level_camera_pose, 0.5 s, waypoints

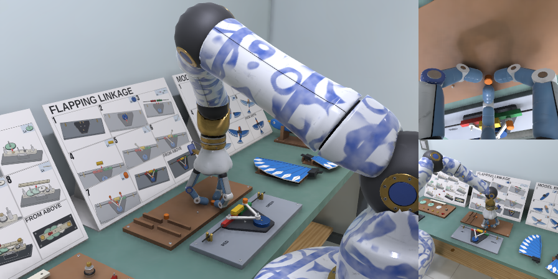R 11 472 923, 0 100 0, 99 0 11, 20, tips 0 -18 133, 16 9 132, -15 9 133. Base. Camera 485, 0 32 95, 100 -1 0
R503618481500600500599500511020t500500500i500500500m500500500 B500500500

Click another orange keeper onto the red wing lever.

R503618481500600500599500511000t500509500i494496500m508495500
